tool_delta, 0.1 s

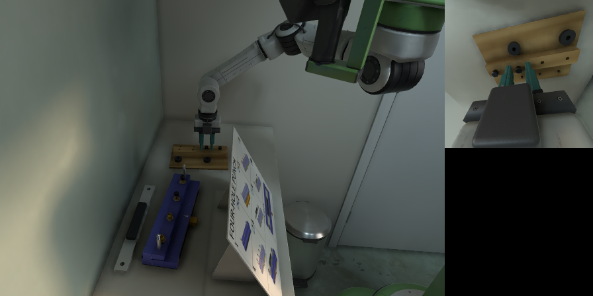R -22 710 1027, 0 100 0, -100 0 -2, 28. Base. Camera 769, 3 57 82, 100 -5 0

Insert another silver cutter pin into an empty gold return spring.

R500499500500500500472 B500500500
